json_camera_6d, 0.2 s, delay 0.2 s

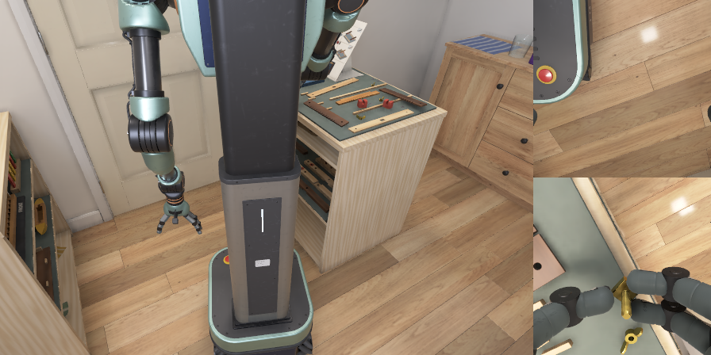R 105 -382 1447, 0 87 49, -100 5 -8, 9, tips 0 -14 129, 12 11 131, -12 12 131. L -328 197 1243, -6 79 61, -99 2 -12, 126, tips 0 75 145, 12 -74 147, -12 -74 147. Base. Camera 1480, 0 -78 -62
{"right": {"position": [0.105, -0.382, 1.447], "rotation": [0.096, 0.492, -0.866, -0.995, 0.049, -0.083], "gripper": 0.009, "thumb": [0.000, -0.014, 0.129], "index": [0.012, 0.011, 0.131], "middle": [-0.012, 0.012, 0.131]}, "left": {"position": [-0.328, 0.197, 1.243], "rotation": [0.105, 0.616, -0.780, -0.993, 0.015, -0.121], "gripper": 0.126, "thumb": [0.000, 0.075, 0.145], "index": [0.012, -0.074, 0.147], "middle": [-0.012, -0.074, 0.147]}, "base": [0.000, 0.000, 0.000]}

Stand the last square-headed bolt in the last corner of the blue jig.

{"right": {"position": [0.105, -0.382, 1.447], "rotation": [0.096, 0.491, -0.866, -0.995, 0.049, -0.083], "gripper": 0.000, "thumb": [0.000, -0.011, 0.127], "index": [0.012, 0.009, 0.129], "middle": [-0.012, 0.008, 0.129]}, "left": {"position": [-0.328, 0.197, 1.243], "rotation": [0.105, 0.616, -0.780, -0.993, 0.015, -0.121], "gripper": 0.126, "thumb": [0.000, 0.075, 0.145], "index": [0.012, -0.074, 0.147], "middle": [-0.012, -0.074, 0.147]}, "base": [0.094, 0.085, -0.137]}
